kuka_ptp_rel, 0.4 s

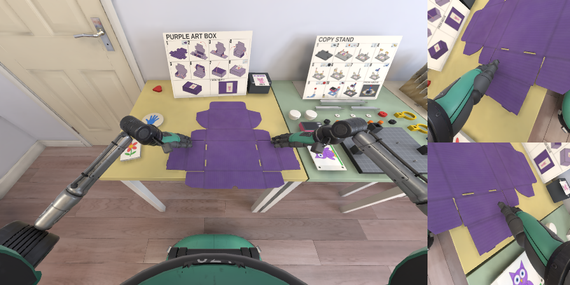R joints 13 54 -12 105 61 -70 -17, 453 -320 773, -17 -12 -98, 80 57 -21, 29, tips 56 103 74, 26 141 100, 5 153 101, -18 145 98, -39 121 88. L joints 22 37 -27 111 41 -79 0, 454 164 772, -17 11 -98, -80 57 20, 28, tips 55 -104 75, 26 -140 101, 4 -154 102, -18 -145 98, -39 -121 88. Torso joints 235. Base. Head 0 45. Camera 138 0 1278, 61 0 -80, 0 -100 0

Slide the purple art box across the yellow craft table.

R: PTP_REL {A1 0.03, A2 -0.16, A3 -0.18, A4 -0.18, A5 -0.16, A6 0.15, A7 -0.06}
R: GRIP(28.6)
R: SET_middle({middle_x -0.4, middle_y -1.2, middle_z 0.6})
L: PTP_REL {A1 -0.08, A2 -0.07, A3 -0.10, A4 -0.26, A5 -0.12, A6 0.28, A7 -0.11}
